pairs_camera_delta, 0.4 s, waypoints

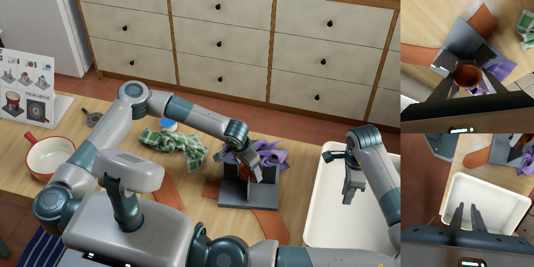R 434 186 1491, 5 66 75, 13 -75 65, 22. L 175 131 1777, 25 51 82, -61 -58 54, 83. Base. Camera 1522, -5 -66 -75

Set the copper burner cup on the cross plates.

R: position x=+0 y=+0 z=+0 | L: position x=+1 y=+14 z=+15 grip=-10 | base forward=+0 left=+0 turn_left=+0.0
